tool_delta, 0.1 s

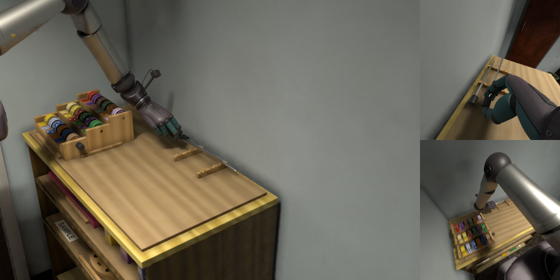R -114 726 1430, 41 90 16, 60 -13 -79, 20, tips 15 27 124, 25 63 126, 6 62 125, -10 43 56, -21 39 54. Base. Camera 784, 0 46 89, 100 0 0

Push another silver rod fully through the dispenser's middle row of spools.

R494506487502499493485t502514496i498490497m500495498r500500500l501500500 B500500500
